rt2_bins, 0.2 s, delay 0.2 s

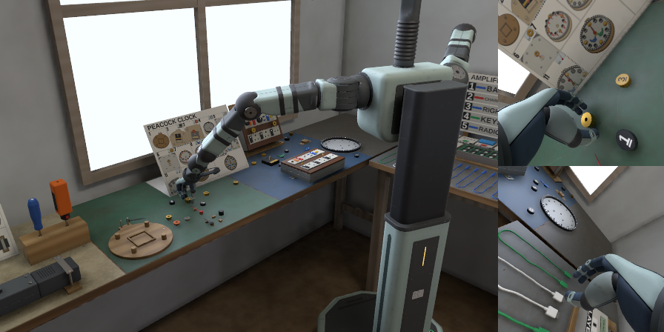R 416 -407 115, 1 -1 -100, 98 20 1, 25, tips 13 21 104, 20 58 106, 5 58 105, -8 34 56. L 360 683 20, 0 1 -100, -92 -39 0, 37, tips 12 -14 104, 20 -64 105, 5 -64 105, -8 -34 56. Base. Camera -1131 944 800, 87 -30 -40, -33 -94 -2

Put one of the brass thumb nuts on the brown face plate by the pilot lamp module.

0 128 128 128 128 128 128 175 128 128 128 128 128 128 128 128 128 128 128 128 128 129 128 128 128 128 143 128 127 128 128 130 128 128 128 128 128 128 128 128 128 128
